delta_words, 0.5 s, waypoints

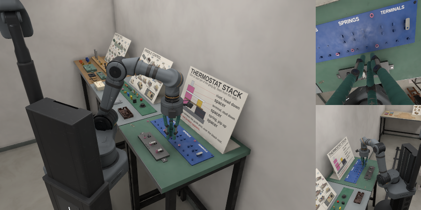R 55 656 892, -1 100 0, 85 1 -53, 19. Base. Camera 713, -1 48 88, 100 1 0

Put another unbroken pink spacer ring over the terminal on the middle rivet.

R right 112 down 9 away 15 tipright 1 B500500500
